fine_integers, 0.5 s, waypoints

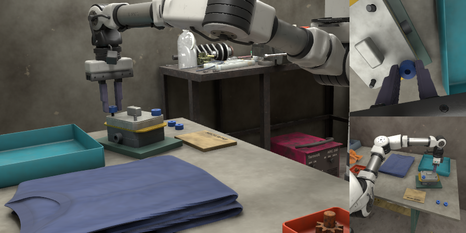R 795 -90 108, 1 0 -100, 91 41 0, 24. Base. Camera 696 1056 328, -5 -97 -22, -100 6 -6
79486,-8962,10842,17070,26283,3,2373,0,0,0

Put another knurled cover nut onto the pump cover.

79473,-8900,9945,23988,20147,-37,50,-7,16,1
